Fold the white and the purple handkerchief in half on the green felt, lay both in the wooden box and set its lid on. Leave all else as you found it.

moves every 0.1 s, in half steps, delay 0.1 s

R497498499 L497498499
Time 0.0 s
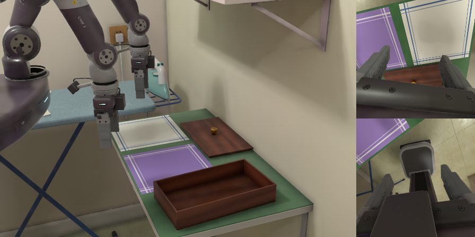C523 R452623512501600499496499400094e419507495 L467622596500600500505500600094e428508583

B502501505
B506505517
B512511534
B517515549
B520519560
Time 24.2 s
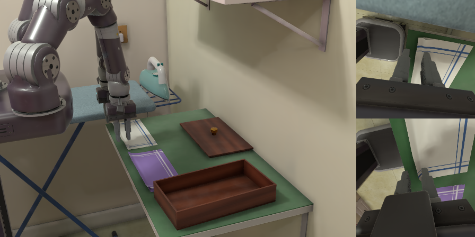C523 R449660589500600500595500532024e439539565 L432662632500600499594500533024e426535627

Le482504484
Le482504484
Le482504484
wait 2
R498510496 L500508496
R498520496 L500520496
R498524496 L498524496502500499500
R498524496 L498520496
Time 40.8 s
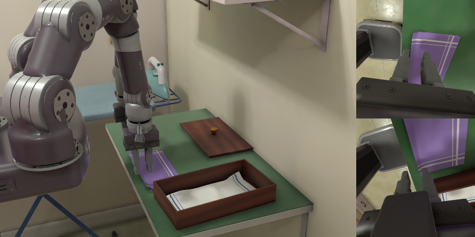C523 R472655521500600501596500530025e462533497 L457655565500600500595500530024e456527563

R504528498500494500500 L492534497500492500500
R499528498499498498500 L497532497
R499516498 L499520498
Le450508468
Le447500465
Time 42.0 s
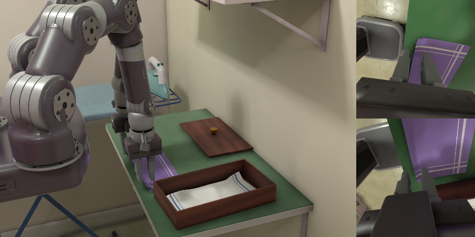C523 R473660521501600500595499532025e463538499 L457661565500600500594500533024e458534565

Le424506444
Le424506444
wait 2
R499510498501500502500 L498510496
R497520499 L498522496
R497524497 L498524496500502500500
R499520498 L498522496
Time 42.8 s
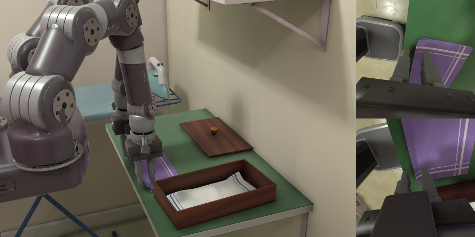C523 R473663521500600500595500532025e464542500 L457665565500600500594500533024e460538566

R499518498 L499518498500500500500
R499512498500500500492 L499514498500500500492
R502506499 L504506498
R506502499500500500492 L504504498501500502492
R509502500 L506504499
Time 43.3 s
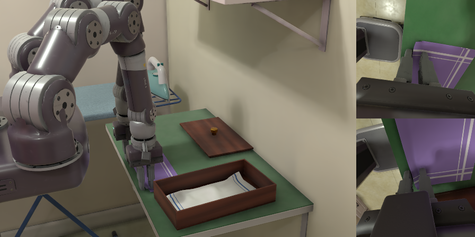C523 R473666522500600500595500532008e464544501 L457668565500600500595500532008e461541567

R509502500500500500495 L509504500498500501495
R509502500 L512504501
R509502500 L512504501
R509502500
hold
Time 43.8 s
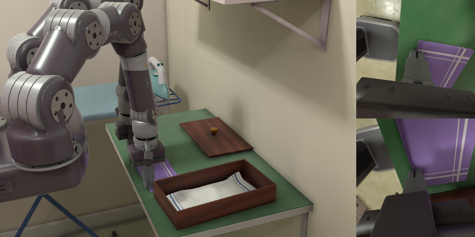C523 R475666522500600500595500533002e465545500 L459668565499600500595501532002e461541566

hold
hold
hold
hold
R504484500 L504486500
R510464502 L512464501
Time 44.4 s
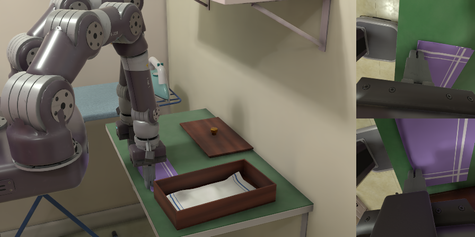C523 R475666522500600500595500533002e466544500 L459668565500600500595501532002e461540566

R520440504 L520440504
R527424505 L527422505
R531416510500502500500 L535414508502502499500
R528418509501506502500 L540414510502508499500
R513426505502516499500 L535422510502516499500
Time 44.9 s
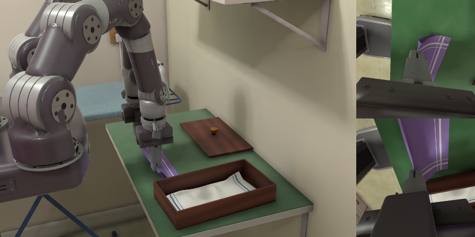C523 R482648525500600501595500531002e466529493 L467650568500600501595499531002e455522559

R495436498504524498500 L529428506501524497500
R480440494504530498500 L528432503503530497500
R475440489504534498500 L530434497505534496500
R485444481504534500500 L541442484504536494500
R497450469506534499500 L554450469504536494500
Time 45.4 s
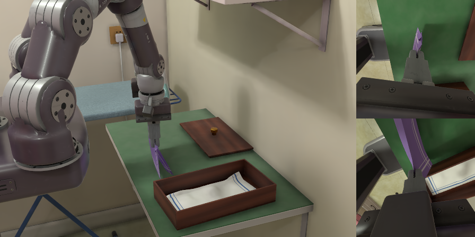C523 R480631524502600504600497506002e460516485 L476631569504600503600496506002e448509551

R510462458506536499500 L566460457504536494500
R517472455504536500500 L571470448504534494500
R517480455504536498500 L574480444504534494500
R517488455505536498500 L572490441501536493500
R516494458505536498500 L569496440501536493500
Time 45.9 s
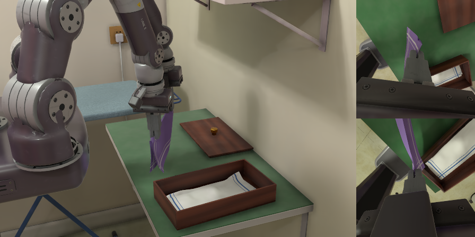C523 R483623513505599509596498473002e460508474 L495623557510599505596492472002e452508540

R518498461504536500500 L571498439503536492500
R520500462504534500500 L570498437503536492500
R520500462505534498500 L569500435503534492500
R521500464505536498500 L569500434506534493500
R522498466505536498500 L568500432508536494500
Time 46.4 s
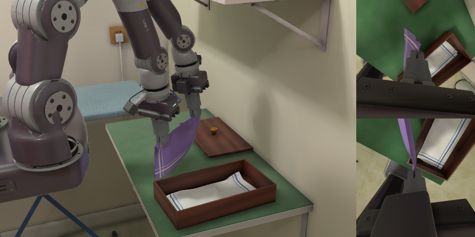C523 R489623503509599512582500443002e462506468 L514623541516599504581489442002e460513531

R523498468506536499500 L565500431508536494500
R523498470506534499500 L564500429510534493500
R524498471505534498500 L563500427511534495500
R527498472505534498500 L562500428511534495500
R526494475506534499500 L555500433512532497500
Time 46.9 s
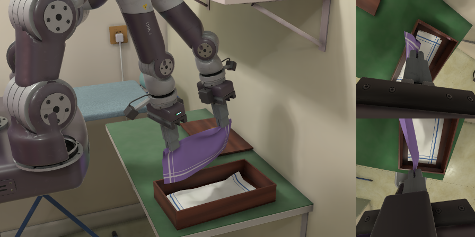C523 R496623495514598515559503419002e464505464 L532622522522597507557493418002e468522520

R525492478506530499500 L549498438514528496500
R519492485505522498500 L536500453509522496500
R511494491504514498500 L523500470505514498500
R505496496502508499500 L511500486504508498500
L503498497
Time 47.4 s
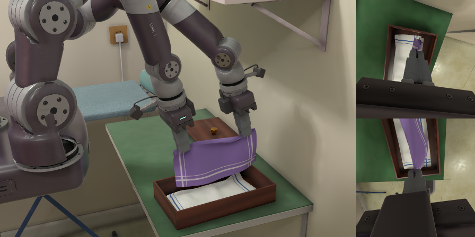C523 R501621490518597516540508409002e465505461 L543623509525596511540500408002e471528512

hold
hold
hold
hold
R496498502 L496500502
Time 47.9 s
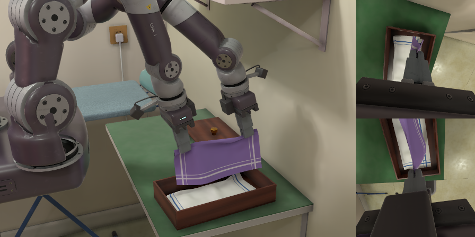C523 R501621490518597516540508409002e466505461 L543623509525596511539501408002e471528512

R495498502 L495500502
hold
hold
hold
hold
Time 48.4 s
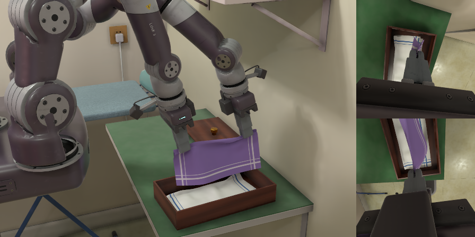C523 R501621490518597516540508409002e465504461 L543623509525596511539501408002e471528512

R500516496497500499500 L500516496
R501536488 L503534488498500501500
R506550475497500497500 L508548474
R512554464e521544493 L514552463498498501500e510528489
R517548450497502497500e511548475 L518548452e522556472
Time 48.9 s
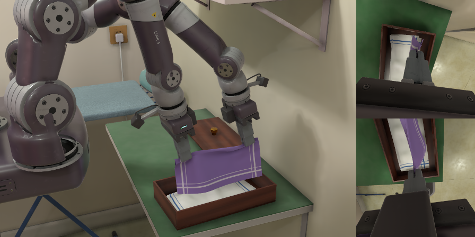C523 R502630487519597514540506409002e471511463 L544631505524596511539500408002e475536509

R517536442497502497500 L519538445500500500500
R517528446497500497500 L517530450
R517524459497500497500 L514522463
R505520487e485530482 L503520492498500501500e507522490
R492514517e472526495 L491516519e505502511
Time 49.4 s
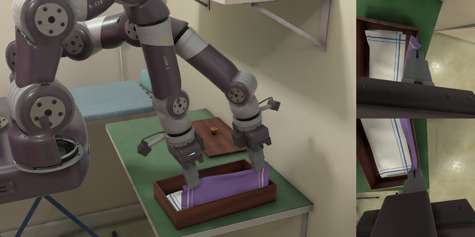C523 R507640476521597512540503408002e474520457 L549641494524597511540500408002e478549504

R479512540503500501500e483522516 L478516543497502503500e504490524
R470518555503500503500e493520532 L474516558497502503500
R471524562503500503500e493524538 L474522563498500505500e501490522
R472528563503500503500e493528538 L475528560499500507500e507500534
R470532560503500503500 L476532557498500505500
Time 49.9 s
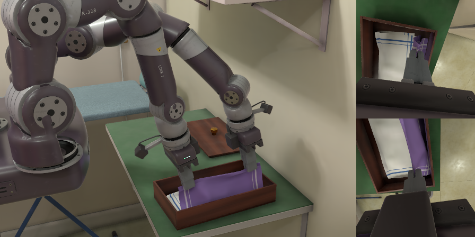C523 R503645487519597514540506409002e471526464 L544646506520598508540500408002e479546512

R468538556503500503500e490540535 L476536553498500505500e504504518
R473540552 L478538548498500505500
R474540545503500501500e488544527 L480542542498500505500e504514518
R479540540503500501500 L483540536498500505500
R481538535e489542518 L485538531e504518514
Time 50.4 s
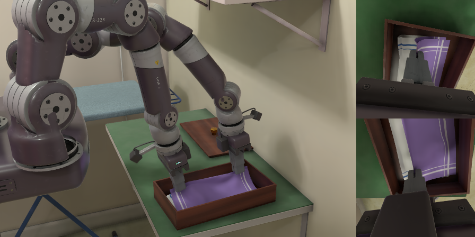C523 R497656500516597517540509409002e470537473 L538657519515599506539500408002e482550519

R484532527502500499500e491538513 L489534525499500503500
R487526519502500499500e493530510 L492526517e501518508
R491516509e496520506 L495514509
R495504502500500500510e499506503 L498502501500500500510
R497500497500500500508e500502500 L498500496500500500508
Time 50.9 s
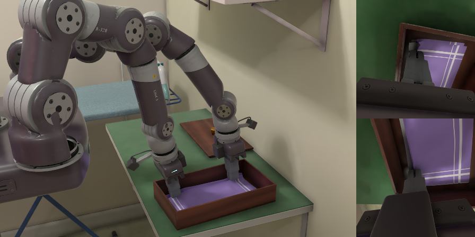C523 R494663505516597519540511409002e468543475 L536664524513599505540500408002e483555522

R500498496499500498508e501498497 L501496493500500500508
R502498495e500500496 L501498493
R502496495e500500496 L501498493
Re498500496
hold
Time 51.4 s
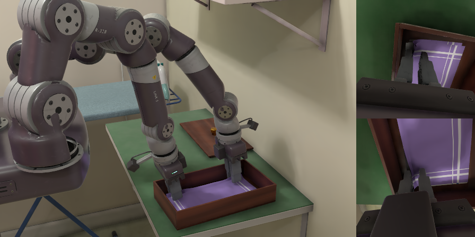C523 R495663504516597519541511409016e468543474 L537664523513599505540500408016e483555521

R497500499
hold
hold
hold
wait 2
R497482499e491492489 L497480499
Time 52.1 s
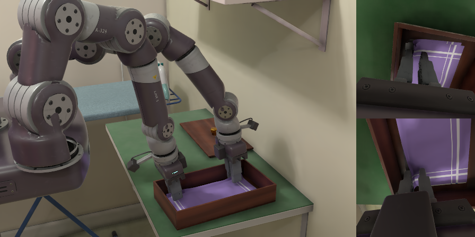C523 R495663504516597518541511409016e469543474 L537664523513599505540500408016e483555521

R499464498500500500500e483478477 L498458496
R500444496 L499436494
R497430493500500500497 L500424496500496500500
R490426487498500501500 L499430507497486499500
R480432476497500503496 L497448521497474497505
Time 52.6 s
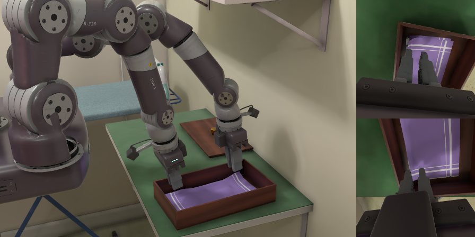C523 R495650503516597519541511409013e463532467 L537650522513599505542499409016e480543521

R463446462494500505500 L494470540495456498500
R450458453492500506500e477448478 L492486554492442497505e499492516
R444466451493500508500e484448485 L489496562492432497500e498496519
R446472454493500508493e489454490 L489498569491426495504e498498519
R458478462494500505500e493464494 L488498571490426493500e496496544
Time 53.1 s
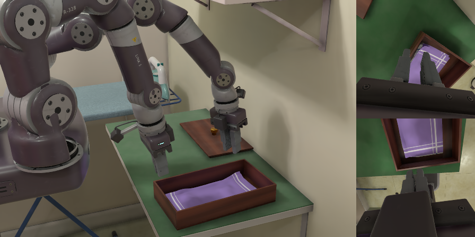C523 R484637491512598514540508409000e457518461 L535645535513599506580493441027e478539530

R471486474495500504500e497478497 L488498571489426494503
R483492486e500490500 L488496569489424496500
Re503498501 L488498569491424495503
L488498569489426494500
L488498569486426493503
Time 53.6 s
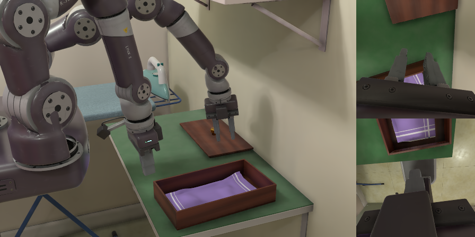C523 R479635487509599511540507409000e456514460 L532645554514599506598485509033e476538542

L488496571487426495500
L488496569489426496504
L489496569492426497500
L489498569492426497503
L489498569491424495500
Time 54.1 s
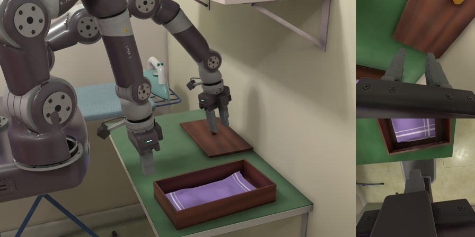C523 R479635487509599511540507409000e456514460 L529644574515599505568486572043e473540553

L488498569493424494503
L487496568493426494500
L489496567491426495503
L490500566491426495500
L492506559493430494500
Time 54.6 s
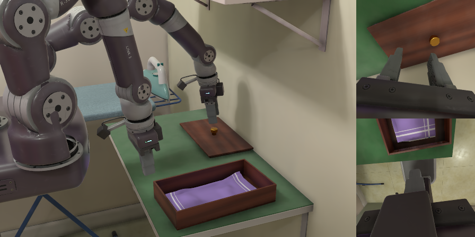C523 R479635487509599511540507409000e456514460 L526644593515599507503492600049e470544563

L496520544493440494500
L500534529494452496500
L504538514497466497500
L503534503498476496500
L501520497499488498500
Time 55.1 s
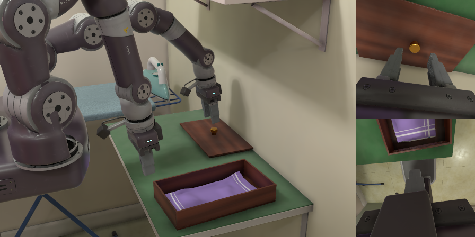C523 R479635487509599511540507409000e456514460 L526652602515599509458498591049e471554567

L501506497500496500500
hold
hold
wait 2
R498498496 L498496496
hold
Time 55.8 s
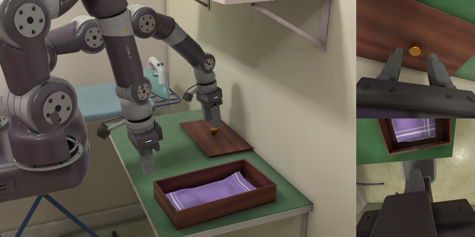C523 R479635487509599511540507409000e456514460 L527654602515599509455499589049e471556567

L498496496
R499500498
hold
hold
L499508498
L501520497
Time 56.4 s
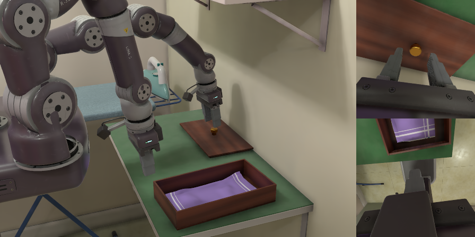C523 R479635486509599511540507409000e456514460 L527654602515598509455499589049e471556567

L502530499
R499498498 L503532501
L502528499
L502522499
hold
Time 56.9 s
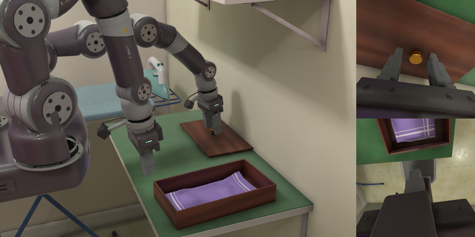C523 R479635486509599511540507409000e456514460 L528662602514599509455499589049e472564567

L499502498
hold
L499498498500500500460
L497496499500500500460
L497496499500500500460
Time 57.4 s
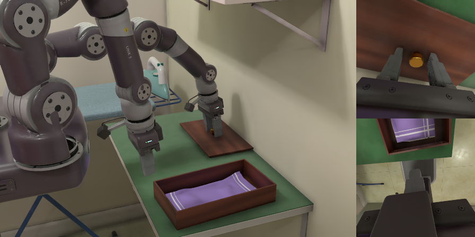C523 R479635486509599511540507409000e456514460 L528663602515599509455499589031e472565567

L499498498500500500490
L499496498500500500490
L499496498500500500490
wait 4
L496480495
L491464491
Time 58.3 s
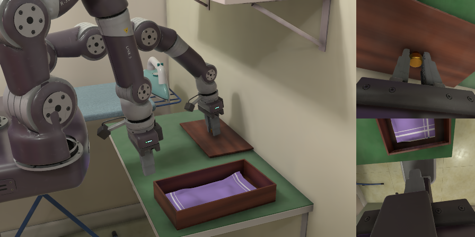C523 R479635487509599511540506409000e456514460 L528662602514599509455499589024e472564567

L492450473501504497500
L490444450502508499500
R498498496500500500500 L489446428501514502500
L486454416501524502500
L484462417501530502500
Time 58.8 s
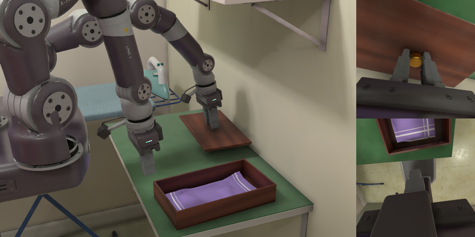C523 R479635486509599511540506409000e456514460 L525650588516598508465498594024e472545560

L483466424501532502500
L484472426500534500500
L487476427497534499500
L488482426496534502500
L492486429498534501500
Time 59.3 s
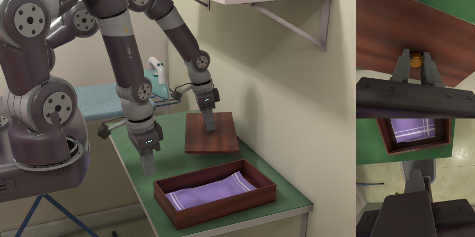C523 R479635486509599511540506409000e456514460 L522644568517598503496498600024e471533550

L493492431500534500500
L495494432500534500500
L499496430500534500500
L502496431500534500500
L502498433500534500500
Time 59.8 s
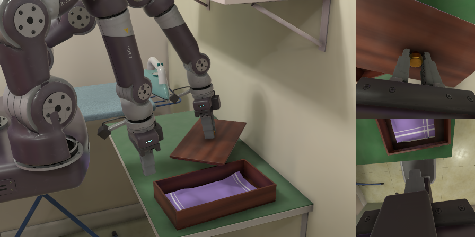C523 R479635486509599511540506409000e456514460 L522643550517599497528498596024e471530541

L503498435500534500500
L501496436498534501500
L501496434498534501500
L498498433499534498500
L493498433499534498500
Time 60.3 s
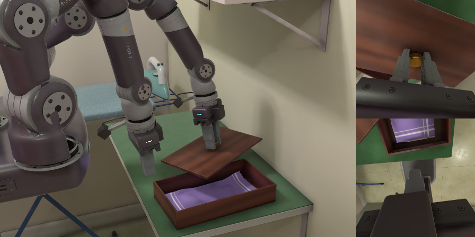C523 R479635486509599511540506409000e456514460 L523644532515599492557498582024e473531532

L491498432500532500500
L493498431500532500500
L492500429500534500500
L491500427500532500500
L492500429500526500500
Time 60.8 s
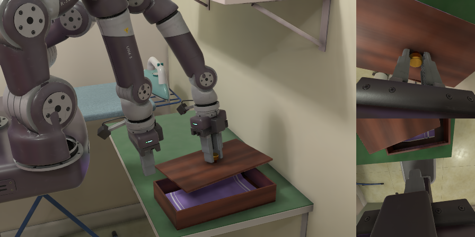C523 R479635486509599511540506409000e456514460 L521645513511599488580498560024e473531521

L492502435499520498500
L493508457497512499500
L496510477498506501500
L497506493
L497500499
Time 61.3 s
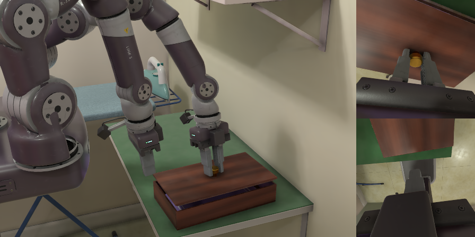C523 R479635486509599511540507409000e456514460 L520647503510599486586498551024e474534515

hold
hold
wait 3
L497496503
hold
hold
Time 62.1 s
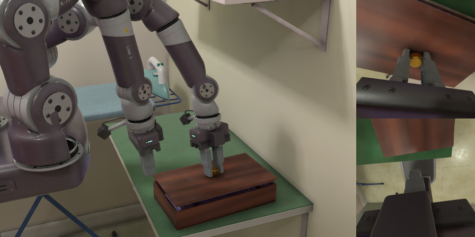C523 R479635486509599511540507409000e456514460 L520647503510599486586498551024e474534516

hold
L500498500
L500500500500498500500
L498504501
L498506501
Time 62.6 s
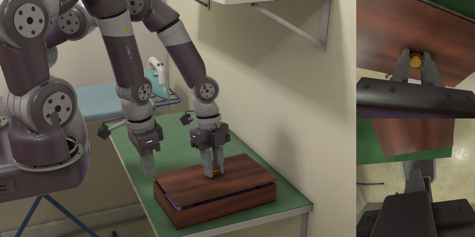C523 R479635486509599511540507409000e456514460 L521648503510599487585499552024e474535516

L498508501
L498506501
L498506501
L497504499
L497506499
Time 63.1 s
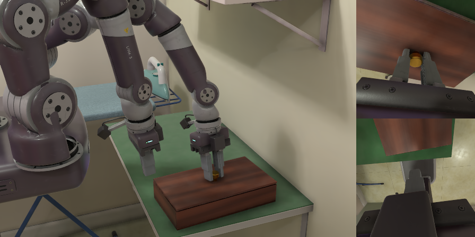C523 R479635486509599511540506409000e456514460 L520651503510599486585499552024e475537516

L498504501
L498504501
hold
hold
R498500501500500500540 L498504501500500500515
R498498501499500498540 L498502501500500500530
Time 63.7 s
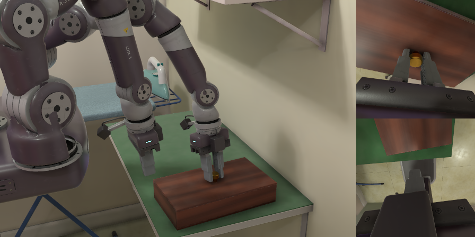C523 R479635486509599511540506409000e456514460 L521651503510599486585499552024e476537516

R497498499499500498540
R497498499500500500540 L497498499
R498498501500500500540
R498498501500500500524 L496494500
L495480502
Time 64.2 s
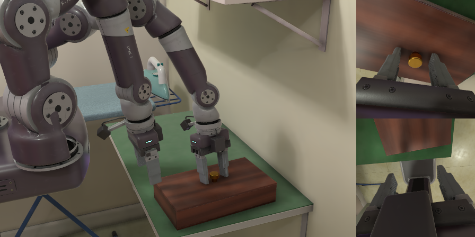C523 R479635486510599511540506409093e456514461 L521652503510599486585499552054e476537516

L494460507500500500507
L491440513
L485426520500500500522
L483422530
L480428538500500500510
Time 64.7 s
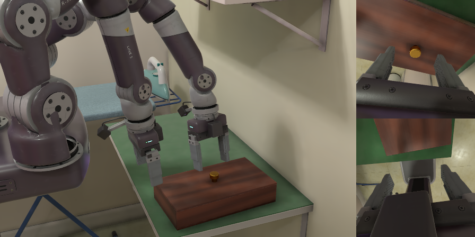C523 R479635486509599511540506409094e456514461 L518638506511598486585498552083e469524519

L483444534
L486462526
L491480515
hold
hold
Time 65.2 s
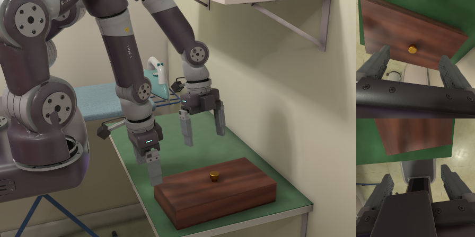C523 R479635486509599511540506409094e456514461 L515627513511598486585498552093e464517523

L499498498
hold
hold
hold
hold
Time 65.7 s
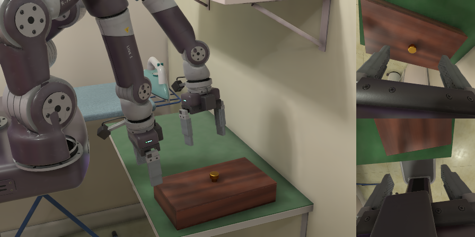C523 R479635486509599511540506409094e456514461 L515627513510599486585498552093e464517523

hold
hold
hold
hold
hold
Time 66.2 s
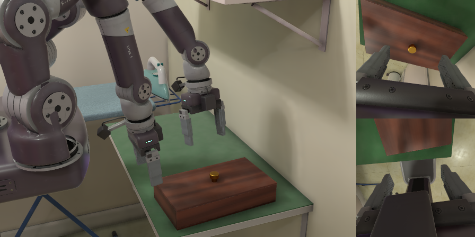C523 R479635486509599511540506409094e456514461 L515627513510599486585498552093e464517523

done
